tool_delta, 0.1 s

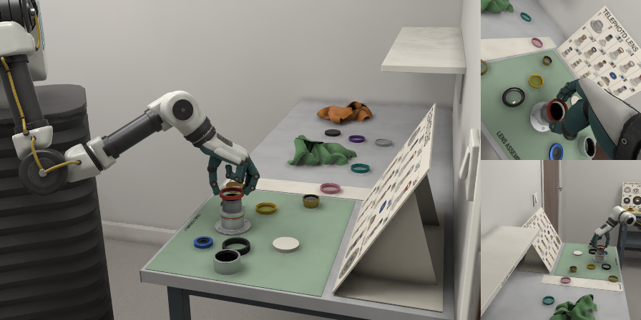R -36 508 1197, 0 100 0, 100 0 6, 51, tips 15 12 125, 24 77 126, 6 79 125, -10 41 58, -21 40 53. Base. Camera 604, -1 34 94, 100 3 0

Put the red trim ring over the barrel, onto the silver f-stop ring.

R499500502500500500485t501506499i499496499m500497499r500500500l500499501 B500500500
